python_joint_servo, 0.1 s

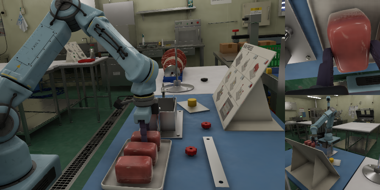R joints 30 42 -60 117 33 59 -45, 190 -422 55, 1 0 -100, -100 -2 -1, 50. Torso joints 482. Camera -492 -551 364, 95 19 -27, 17 -98 -8
arm.servo_j([0.530, 0.729, -1.047, 2.042, 0.578, 1.030, -0.788])
arm.gripper.move(0.050)
torso.move(0.482)

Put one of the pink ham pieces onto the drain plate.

arm.servo_j([0.519, 0.711, -1.064, 2.035, 0.546, 1.049, -0.775])
arm.gripper.move(0.042)
